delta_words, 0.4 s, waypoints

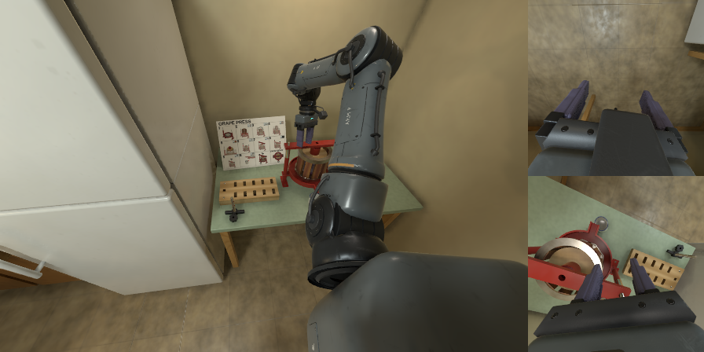R 180 461 652, 2 96 -27, -77 -15 -61, 50. L -202 759 -225, 0 100 0, 8 0 100, 94. Base. Head -85 46. Camera 1531, 0 72 69, 100 0 0

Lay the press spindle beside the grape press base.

R left 60 up 1 near 26 tipnear 5 ccw 25 tipleft 8 L right 0 B500500500 E501500
